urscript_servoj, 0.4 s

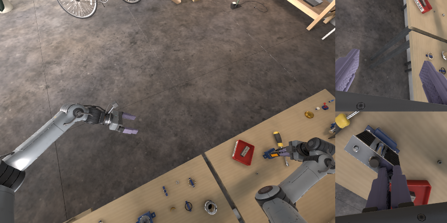R joints 8 18 63 69 -34 -89 -104, 287 -673 151, 0 0 -100, -96 29 0, 9. L joints 42 50 -63 83 -57 24 -133, 462 171 260, -4 -80 -59, -89 -24 38, 94. Torso joints 711. Base. Camera 219 -2 971, 40 -2 -92, -4 -100 0
servoj([0.1439, 0.3161, 1.1039, 1.2112, -0.6020, -1.5522, -1.8071]) # right
rq_move(230) # right
servoj([0.7374, 0.8694, -1.0945, 1.4507, -0.9875, 0.4208, -2.3188]) # left
rq_move(0) # left
set_torso([0.711])
set_base([0.000, 0.000, 0.0000])

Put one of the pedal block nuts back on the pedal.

servoj([0.1498, 0.2746, 1.0523, 1.2531, -0.1908, -1.5660, -1.2813]) # right
rq_move(254) # right
servoj([0.7370, 0.8698, -1.0941, 1.4519, -0.9875, 0.4208, -2.3180]) # left
